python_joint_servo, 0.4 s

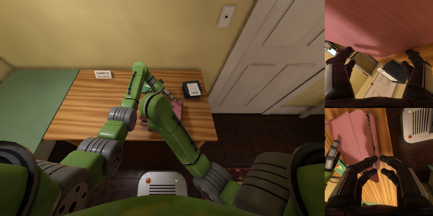R joints -45 -37 85 80 103 156 -13, 366 28 188, 25 3 -97, -94 26 -23, 2, tips 18 -9 147, 18 10 147, -18 13 147, -18 -13 147. L joints -8 36 20 40 90 -129 -88, 581 -41 105, -24 -64 -73, 79 31 -53, 121, tips 18 68 147, 18 -68 147, -18 -68 147, -18 68 146. Torso joints 707. Base. Head 0 57. Camera 103 0 740, 54 0 -84, 0 -100 0
right.servo_j([-0.779, -0.649, 1.485, 1.394, 1.793, 2.731, -0.225])
right.gripper.move(0.002)
right.move_thumb(0.018, -0.009, 0.147)
right.move_index(0.018, 0.010, 0.147)
right.move_middle(-0.018, 0.013, 0.147)
right.move_ring(-0.018, -0.013, 0.147)
left.servo_j([-0.140, 0.622, 0.355, 0.704, 1.564, -2.260, -1.530])
left.gripper.move(0.121)
left.move_thumb(0.018, 0.068, 0.147)
left.move_index(0.018, -0.068, 0.147)
left.move_middle(-0.018, -0.068, 0.147)
left.move_ring(-0.018, 0.068, 0.146)
torso.move(0.707)
base.move(0.000, 0.000, 0.000)
head.move(0.000, 0.998)

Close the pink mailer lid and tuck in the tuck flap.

right.servo_j([-0.765, -0.640, 1.428, 1.415, 1.894, 2.713, -0.162])
right.gripper.move(0.000)
right.move_thumb(0.018, -0.004, 0.147)
right.move_index(0.018, 0.004, 0.147)
right.move_middle(-0.018, 0.005, 0.147)
right.move_ring(-0.018, -0.004, 0.147)
left.servo_j([-0.140, 0.625, 0.347, 0.703, 1.558, -2.252, -1.539])
left.gripper.move(0.120)
torso.move(0.710)
head.move(0.002, 0.998)
